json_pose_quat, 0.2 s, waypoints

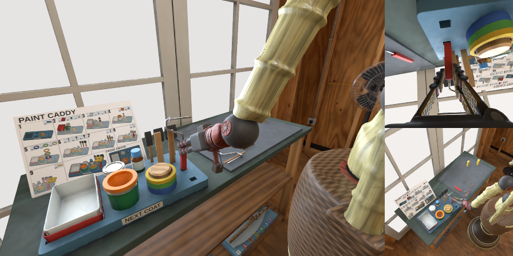R 388 400 979, 81 29 -52, -27 96 12, 21. Base. Camera -153 516 1278, 89 -24 -38, -27 -96 -4
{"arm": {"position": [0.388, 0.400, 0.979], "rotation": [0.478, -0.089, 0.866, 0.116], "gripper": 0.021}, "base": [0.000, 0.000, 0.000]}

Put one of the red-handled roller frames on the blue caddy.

{"arm": {"position": [0.390, 0.400, 0.977], "gripper": 0.000}}
